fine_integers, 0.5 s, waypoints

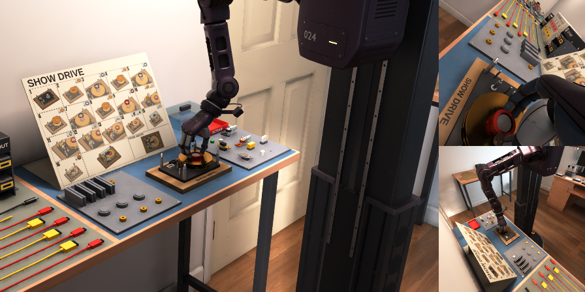R 121 -404 57, 2 0 -100, 100 -8 2, 30, tips 12 15 104, 20 58 105, 5 57 105, -8 34 55, -18 33 49. Base. Camera 1024 763 754, -59 -69 -41, -78 63 6
12084,-40430,5750,22987,21231,286,2963,1166,1541,10381,1975,5813,10477,483,5716,10475,-804,3380,5482,-1813,3286,4923,0,0,0

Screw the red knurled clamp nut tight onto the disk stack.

11975,-40419,5780,27749,14215,160,1054,1766,4520,9468,1825,4360,10079,411,4363,9952,-800,3382,5039,-1771,3342,4617,5,-6,1
